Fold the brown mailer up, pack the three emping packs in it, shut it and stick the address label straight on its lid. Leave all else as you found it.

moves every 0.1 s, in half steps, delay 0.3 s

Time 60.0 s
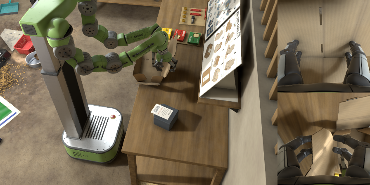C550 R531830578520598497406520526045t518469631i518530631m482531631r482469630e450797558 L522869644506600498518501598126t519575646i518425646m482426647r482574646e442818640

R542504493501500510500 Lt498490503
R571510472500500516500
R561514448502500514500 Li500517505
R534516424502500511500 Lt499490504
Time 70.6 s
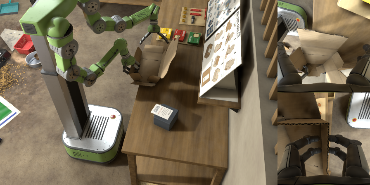C550 R479866607529596494406529519011t518485631i518512631m482512630r482488630e409822556 L517863677500587450600500500126t518601627i518397629m482398629r482602629e454805664

Rt500504500i500499500m500498500r500500499
R503498497502500509500t500505500i500501500m500501500r500500499
R507498496504500520500t500500499i500498499m500498499r500502499
R512496495507502529500t500505496i500489493m500489493r500511494
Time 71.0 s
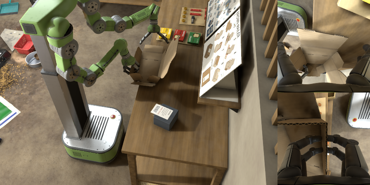C550 R479866607529596494406529519003t518489631i518508631m482508631r482491631e409822556 L517863677500587450600500500126t518601627i518397629m482398629r482602629e454805664

R513496497507502532500t500510492i500480486m500480486r500518488
R513496497506500534500t500514490i500477483m500477483r500523484
R510496496506500534500i500479485m500479485
R510496496507500532500
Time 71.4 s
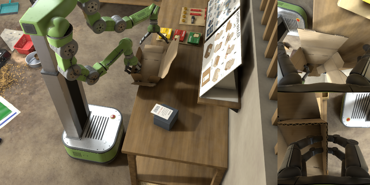C550 R481866607514599497403515520000t518492630i518507630m482507630r482492630e414820558 L517863677500587450600500500126t518601627i518397629m482398629r482602629e454805664

R510496496507500529500
R507496496505500517500i500479484m500479484r500523483
R503498497502502509500
hold
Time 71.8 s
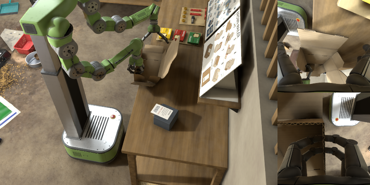C550 R483865607491600502403490520000t518492630i518506630m482506630r482492630e425815562 L517863677500587450600500500126t518601627i518397629m482398629r482602629e454805664

hold
hold
L490512471492500500500
R497502500 L485526444483500499500
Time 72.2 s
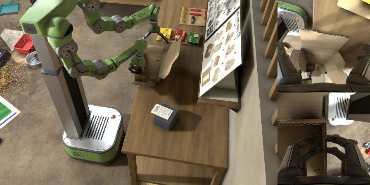C550 R484865607485599503403484521000t518492630i518506630m482507630r482492630e429813563 L517863677500587450600500500126t518601627i518397629m482398629r482602629e454805664

R499504499 L490530434482502500500
R499504499 L503522441482504500500
L523514448482510500500
L536506450484516500500
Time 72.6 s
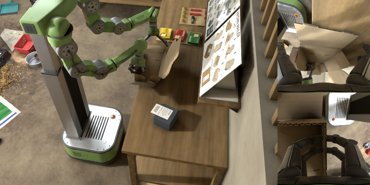C550 R484865607485599503403485521000t518492630i518506630m482507630r482492630e429813563 L516866669500583444600500500126t518601627i518397629m482398629r482602629e452807662

L539500447489520499500
L532498442490518501500
Re504498502 L531498448493514501500e544492493
R496502498 L531496459494512500500
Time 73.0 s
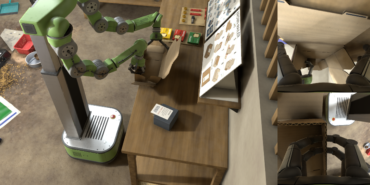C550 R484865607485599503403485521000t518492630i518506630m482507630r482492630e429813563 L520869660495576436600501493126t518601627i518397629m482397628r482602629e458807662

L507496483
L474494507m500502502
L441498523m500503502
L422498529
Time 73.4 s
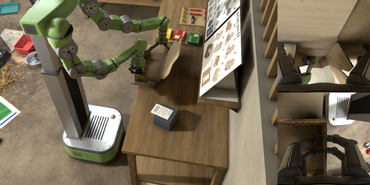C550 R484865607485599503403485521000t518493630i518506630m482506630r482492630e429813563 L528869649485572432598501479126t518601627i518397629m482396627r482602629e468804661

L416500523
L417502518m500499500
L422502508m500498499
L428500503m500499499
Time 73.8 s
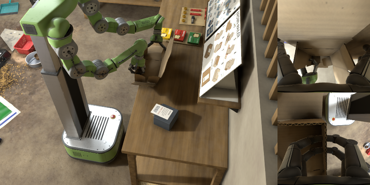C550 R484865607485599503403485521000t518492630i518506630m482507630r482492630e429813563 L518868653486572432598500480126t518601627i518397629m482399629r482603628e459807660

L449500497
L478500493r500498502
L523500490499502501500
L563498487496502501500
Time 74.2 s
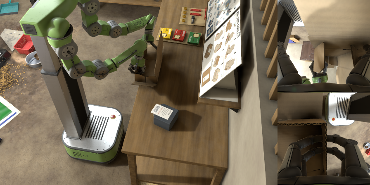C550 R484865607485599503403485521000t518492630i518506630m482507630r482492630e429813563 L502868655487572432598500481126t518601627i518397629m482398629r482603628e446810657

L578498479r500497502
Rt500512491i500479485r500523482 L568498474496500501500
L541496480
L518496490
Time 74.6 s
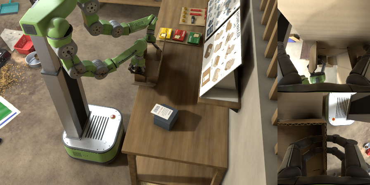C550 R484865607485599503403485521000t518492630i518506630m482507630r482492630e429813563 L507868653485571431598500480126t518601627i518397629m482399629r482602629e449810658

Lr500501499
hold
Lr500502499
L499498499r500502498
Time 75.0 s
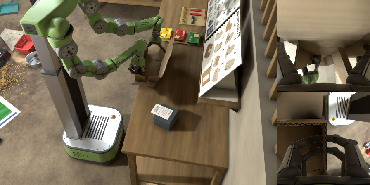C550 R484865607485599503403485521000t518492630i518506630m482507630r482492630e429813563 L515868650485569430598501480126t518601627i518397629m482399629r482600630e458808659

L496496496499500499500
L491490484490502501500r500501499
L486484472480504504500
L486480472471504507500m500499499
L488478481468504507500
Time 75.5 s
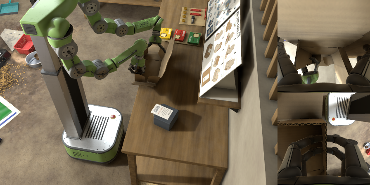C550 R484865607485599503403485521000t518492630i518506630m482507630r482492630e429813563 L515868650485569429598500480126t518601627i518397629m482399629r482600630e457809659

L493484493478504506500
L497490497491502502500
hold
L496498498t500497503i500504502m500503502
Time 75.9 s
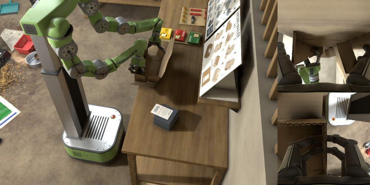C550 R484865607485599503403485521000t518492630i518506630m482507630r482492630e429813563 L513864645480553417597500477126t518601627i518397629m482399629r482602629e460806661

Lt500491508i500510506m500510506r500501500
Lt500488510i500513508m500512508r500499500
Rt500512492m500478485r500523481 Lt500493505i500506503m500506503r500499501
Lt500496503i500503502m500504502
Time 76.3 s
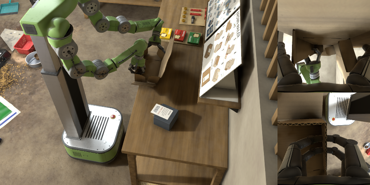C550 R484865607485599503403485521000t518492630i518506630m482507630r482492630e429813563 L513863645480551417597500477126t518599629i518400630m482401630r482603628e461805662

Lt500500499i500503502m500503502r500499501
Lt500496502i500510505m500509505r500493505
Lt500496502i500510505m500509505r500492506
Li500508504m500508504
Lt500498502m500507504r500495504
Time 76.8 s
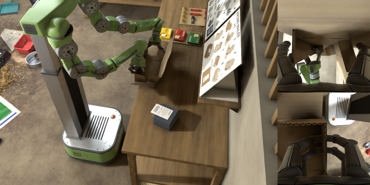C550 R484865607485599503403485521000t518492630i518506630m482507630r482492630e429813563 L513863645480551417597500477126t518589636i518409636m482410636r482603628e461805662

Lt500497502i500505502m500508504r500494504
Lt500496502i500506503m500510505r500493505
Lt500495503i500508504m500512506r500491506
Lt500495503i500509504m500513506r500491506
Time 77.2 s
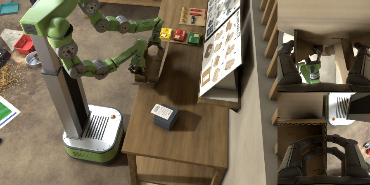C550 R484865607485599503403485521000t518492630i518506630m482507630r482492630e429813563 L513863645480551417597500477126t518586638i518419641m482415639r482597632e461805662

Lt500507497i500488494m500494497r500494503
Li500484491m500491495r500495501
Lt500508495i500484491m500491494r500496501
Lt500502498i500495497m500496497
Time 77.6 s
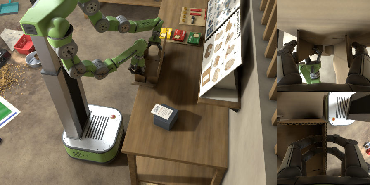C550 R484865607485599503404485521000t518493630i518506630m482506630r482492630e429813563 L513863645479551417597500476126t518581642i518423643m482418641r482591637e461805663

Li500501501m500501500
Li500503502
Lm500501500r500499500
Ri500479486r500524480 Lt500496503i500507504m500505503r500495503
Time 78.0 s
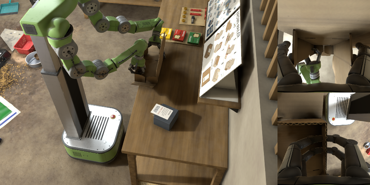C550 R484865607485599503404485522000t518493630i518506630m482506630r482492630e429813563 L513863645480551417597500476126t518589637i518409635m482410636r482588637e461805662

Lt500492505i500513506m500511506r500489506
Lt500488506i500518508m500517508r500483508
Lt500493503i500511504m500511505r500487506
Lt500500499i500502501m500505503r500495503
Lt500505498i500496499m500501501r500499501
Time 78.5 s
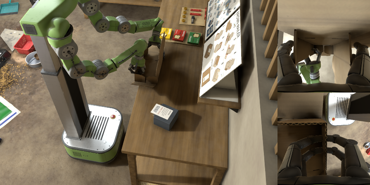C550 R484865607485599503404485521000t518493630i518506630m482506630r482492630e429813563 L513863645480551417597500477126t518583641i518419641m482415639r482586639e461805662

R499498499500500500500 Lt500505498i500495498m500500499r500499500
Lm500501500r500499500
Lt500497502i500503502m500506503r500495503
Li500504502
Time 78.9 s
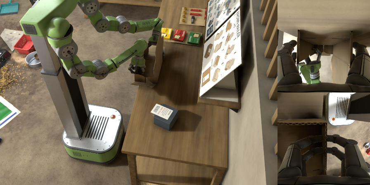C550 R484865607485599503404485522000t518493630i518506630m482506630r482492630e429813563 L513863645480551417597500477126t518582641i518420642m482416640r482584640e461805662

Rt500511492i500480486m500480485r500523481
Rt500506497i500490495m500489494r500513492 Lt500499500i500499500m500503502r500497502
Rt500499500i500499500m500499500r500501500 Lt500502499i500498499m500501501r500498501
Ri500501500m500501500r500499500 Li500497499r500499501
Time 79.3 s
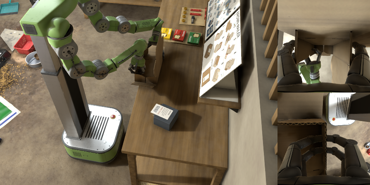C550 R484865606486599503404485522000t518492630i518506630m482506630r482492630e429813563 L513863645480551417597500477126t518581642i518421642m482416640r482584640e461805662

Rt500498500i500501500m500501500r500498500 Lt500503499m500500501
Rt500498499i500502499m500502499 Li500497499r500500501
R499500499t500497500i500503500m500503500r500497500 Li500498499m500500501r500499500
Rt500491500i500511499m500511499r500491500 Lm500500499r500499500
Rt500487501i500515500m500515500r500486500 Li500499499r500500499
Rt500483500i500518500m500518500r500483500 Lt500501500
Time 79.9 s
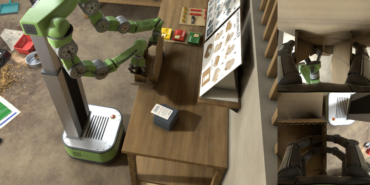C550 R484865607485599503404485522003t518490630i518509631m482509631r482490631e429813563 L513863645480551417597500476126t518583641i518417641m482415640r482585640e461805662

Rt500484504i500518504m500518504r500482505
Rt500486507i500516508m500516508r500484508
Li500499500
hold
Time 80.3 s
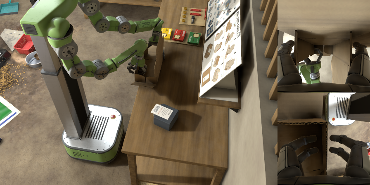C550 R484865606485599503404485522035t518474631i518525631m482525631r482475631e429813563 L513863645480551417597500476126t518584641i518416640m482414639r482585639e461805662

Rr500499501
hold
hold
hold
Rt500499501
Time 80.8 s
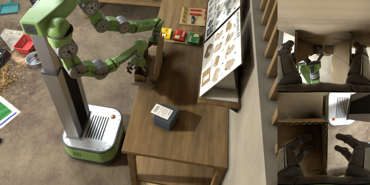C550 R484865607485599503404485521059t518463638i518538639m482538638r482462638e429813563 L513863645480551417597500476126t518585641i518415640m482414639r482586639e461805662

R497496500
R497490500501498501500
R496460498
R499420499
